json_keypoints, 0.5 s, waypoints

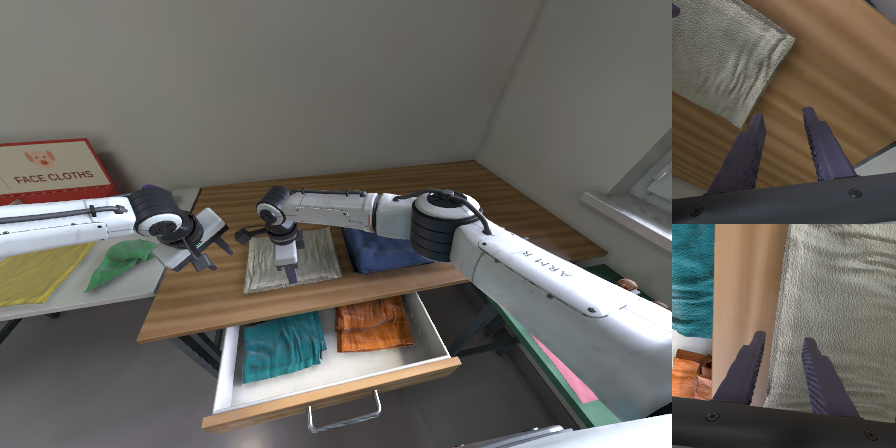R 553 24 842, 11 0 -99, 99 -1 11, 41. L 583 202 911, 41 0 -91, -58 77 -26, 42. Base. Head -12 42. Camera 152 -17 1369, 73 -15 -67, -21 -98 0
{"right": {"points": [539.8, 24.2, 961.0, 522.4, 24.3, 838.4, 583.3, 23.4, 845.0]}, "left": {"points": [534.3, 202.5, 1021.0, 565.0, 226.3, 903.3, 601.3, 178.2, 919.5]}, "base": [0.0, 0.0, 0.000], "head": [-0.208, 0.732]}

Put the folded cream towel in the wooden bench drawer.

{"right": {"points": [541.1, 26.2, 920.1, 527.1, 26.1, 797.8, 581.1, 25.8, 803.7]}, "left": {"points": [534.2, 202.8, 1020.8, 564.9, 226.6, 903.0, 601.2, 178.5, 919.3]}, "head": [-0.206, 0.731]}
